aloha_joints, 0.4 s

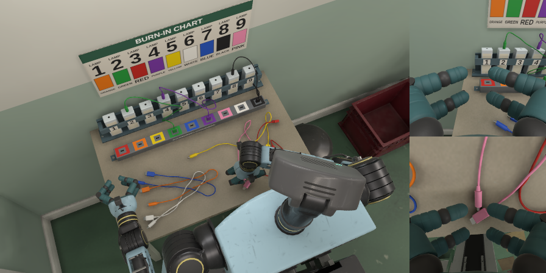R joints 14 21 -56 115 25 -105 157, 304 -53 839, 0 0 -100, -9 -100 0, 21, tips 19 -18 109, 19 18 109, -19 19 109, -19 -19 109. L joints -48 24 17 124 36 5 83, 422 366 975, 100 0 -9, 0 -100 0, 22, tips 19 19 109, 19 -19 109, -19 -19 110, -19 19 109. Torso joints 772. Base. Camera -38 223 2125, 39 -14 -91, -37 -93 -1
[-0.830, 0.423, 0.289, 2.162, 0.629, 0.092, 1.444, 0.20, 0.019, 0.019, 0.109, 0.019, -0.019, 0.109, -0.019, -0.019, 0.110, -0.019, 0.019, 0.109, 0.250, 0.370, -0.977, 2.015, 0.428, -1.824, 2.736, 0.18, 0.019, -0.018, 0.109, 0.019, 0.018, 0.109, -0.019, 0.019, 0.109, -0.019, -0.019, 0.109, 0.772, 0.000, 0.000, 0.000]

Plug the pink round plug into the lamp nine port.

[-0.830, 0.423, 0.289, 2.162, 0.629, 0.092, 1.444, 0.20, 0.019, 0.019, 0.109, 0.019, -0.019, 0.109, -0.019, -0.019, 0.110, -0.019, 0.019, 0.109, 0.271, 0.351, -0.967, 1.854, 0.425, -1.707, 2.666, 0.13, 0.019, -0.017, 0.108, 0.019, 0.015, 0.108, -0.019, 0.016, 0.108, -0.019, -0.016, 0.109, 0.772, 0.000, 0.000, 0.000]
